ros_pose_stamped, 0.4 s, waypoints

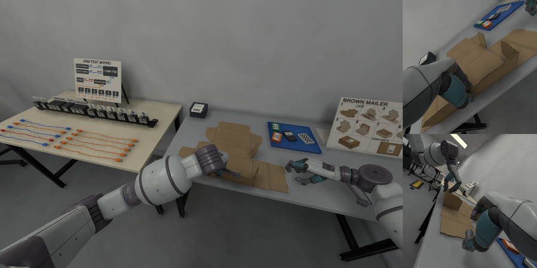R 677 -300 59, 17 51 -84, 26 80 54, 22, tips 24 29 133, 25 87 135, 8 54 93. L 615 30 49, -1 0 -100, -99 14 1, 0, tips 22 -40 152, 29 -58 153, 7 -57 151. Base. Camera 203 20 655, 73 18 -66, 24 -97 0
right_pose: {position: {x: 0.6771, y: -0.3004, z: 0.0588}, orientation: {x: 0.152, y: 0.947, z: 0.279, w: 0.045}}
right_gripper: {position: 0.0215}
right_thumb: {thumb_x: 0.0241, thumb_y: 0.0290, thumb_z: 0.1331}
right_index: {index_x: 0.0253, index_y: 0.0875, index_z: 0.1354}
right_middle: {middle_x: 0.0082, middle_y: 0.0543, middle_z: 0.0928}
left_pose: {position: {x: 0.6152, y: 0.0302, z: 0.0492}, orientation: {x: 0.657, y: -0.754, z: -0.003, w: 0.002}}
left_gripper: {position: 0.0000}
left_thumb: {thumb_x: 0.0218, thumb_y: -0.0402, thumb_z: 0.1525}
left_index: {index_x: 0.0286, index_y: -0.0583, index_z: 0.1532}
left_middle: {middle_x: 0.0069, middle_y: -0.0568, middle_z: 0.1506}
base: {forward: 0.0000, left: 0.0000, turn_left: 0.000}

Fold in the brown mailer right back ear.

right_pose: {position: {x: 0.6730, y: -0.2858, z: 0.0267}, orientation: {x: 0.153, y: 0.946, z: 0.283, w: 0.043}}
right_gripper: {position: 0.0217}
right_thumb: {thumb_x: 0.0242, thumb_y: 0.0288, thumb_z: 0.1331}
right_middle: {middle_x: 0.0082, middle_y: 0.0540, middle_z: 0.0927}
left_pose: {position: {x: 0.6165, y: 0.0300, z: 0.1042}, orientation: {x: 0.657, y: -0.754, z: -0.005, w: 0.001}}
left_thumb: {thumb_x: 0.0245, thumb_y: -0.0691, thumb_z: 0.1411}
left_index: {index_x: 0.0287, index_y: -0.0407, index_z: 0.1446}
left_middle: {middle_x: 0.0070, middle_y: -0.0540, middle_z: 0.1491}
